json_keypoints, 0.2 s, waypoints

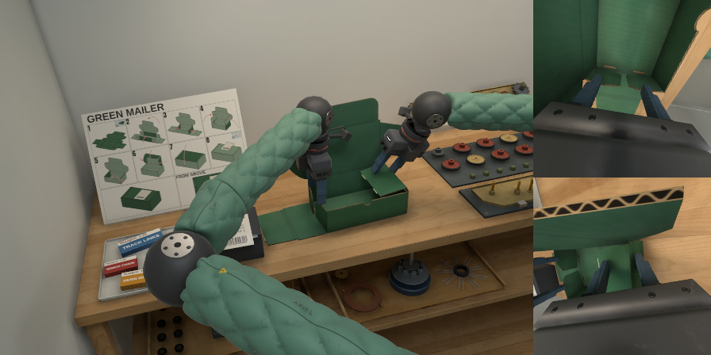R 829 -27 80, 35 34 -87, 0 -93 -36, 46. L 827 170 82, 0 1 -100, -99 17 0, 70. Base. Camera -68 590 777, 80 -26 -55, -37 -93 -10
{"right": {"points": [786.6, -68.3, 184.8, 829.0, 3.1, 92.1, 828.8, -58.0, 68.2]}, "left": {"points": [827.3, 169.2, 201.5, 782.9, 177.8, 81.6, 871.6, 162.8, 81.4]}, "base": [0.0, 0.0, 0.000]}

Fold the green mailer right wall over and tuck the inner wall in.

{"right": {"points": [781.2, -44.5, 179.0, 829.8, 9.4, 78.3, 827.2, -52.1, 64.0]}, "left": {"points": [828.4, 168.6, 185.4, 781.5, 176.8, 66.1, 871.5, 161.0, 64.6]}}
